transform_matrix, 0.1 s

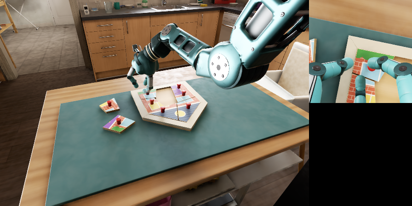R 587 56 74, 32 4 -95, -40 -90 -17, 29, tips 0 -23 153, 20 11 152, -20 12 153. Base. Camera -10 289 436, 74 -35 -58, -44 -90 -1
matrix: 0.859 -0.400 0.319 0.587 -0.434 -0.900 0.041 0.056 0.270 -0.174 -0.947 0.074; gripper: 0.029; thumb: 0.000 -0.023 0.153; index: 0.020 0.011 0.152; middle: -0.020 0.012 0.153
base: 0.000 0.000 0.000

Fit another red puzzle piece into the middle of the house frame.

matrix: 0.814 -0.514 0.269 0.590 -0.520 -0.853 -0.057 0.114 0.259 -0.093 -0.961 0.076; gripper: 0.030; index: 0.020 0.012 0.152; middle: -0.021 0.012 0.153
